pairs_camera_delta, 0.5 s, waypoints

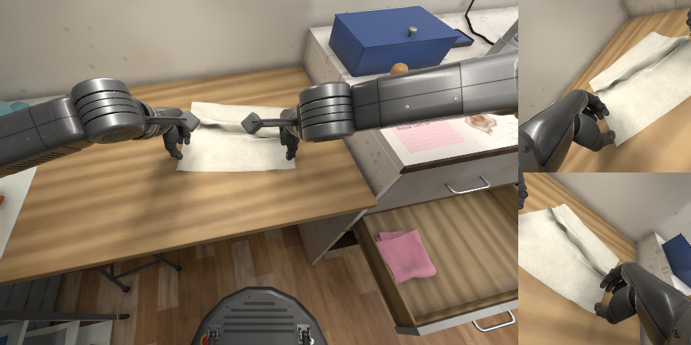R 67 -58 527, 0 55 83, -9 -83 55, 29, tips 15 25 124, 21 69 125, 4 69 125, -12 70 122, -28 72 109. L -183 -60 528, 0 56 83, -8 83 -55, 30, tips 15 -24 124, 21 -69 125, 4 -69 125, -12 -70 122, -28 -72 109. Base. Head 0 48. Camera 1262, 0 -55 -84

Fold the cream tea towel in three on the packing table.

R: position x=-1 y=+22 z=+15 rotation rx=+0.7 ry=+0.0 rz=+0.1 grip=+1 thumb thumb_x=+0 thumb_y=+0 thumb_z=+0 index index_x=+0 index_y=+0 index_z=+0 middle middle_x=+0 middle_y=+0 middle_z=+0 ring ring_x=+0 ring_y=+0 ring_z=+0 little little_x=+0 little_y=+0 little_z=+0 | L: position x=+0 y=+28 z=+12 rotation rx=+1.2 ry=+0.1 rz=+0.0 grip=-1 thumb thumb_x=+0 thumb_y=+0 thumb_z=+0 index index_x=+0 index_y=+0 index_z=+0 middle middle_x=+0 middle_y=+0 middle_z=+0 ring ring_x=+0 ring_y=+0 ring_z=+0 little little_x=+0 little_y=+0 little_z=+0 | base forward=+0 left=+0 turn_left=+0.0
